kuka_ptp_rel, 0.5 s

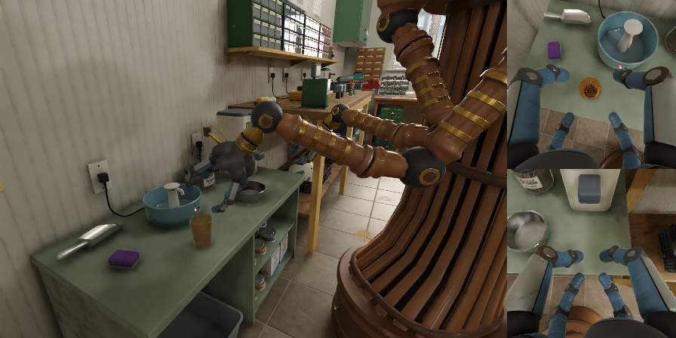R joints 89 -45 -19 142 9 -65 99, 324 -478 147, 46 -45 -77, -88 -13 -45, 48, tips 0 -34 179, 34 0 179, 0 34 179, -34 0 179. L joints -34 24 13 90 2 -77 123, 781 -104 195, 51 -32 -80, 10 -90 43, 111, tips 0 65 179, 66 0 179, 0 -66 179, -66 0 179. Torso joints 271. Camera 849 606 524, -25 -90 -35, -96 27 0

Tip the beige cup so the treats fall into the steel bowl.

R: PTP_REL {A1 0.15, A2 0.01, A3 -0.28, A4 0.68, A5 -0.25, A6 -0.72, A7 0.14}
R: GRIP(48.1)
L: PTP_REL {A1 0.08, A2 0.28, A3 -0.11, A4 0.25, A5 -0.05, A6 -0.53, A7 0.06}
L: GRIP(111.2)
SET_torso({t1 -40.4})
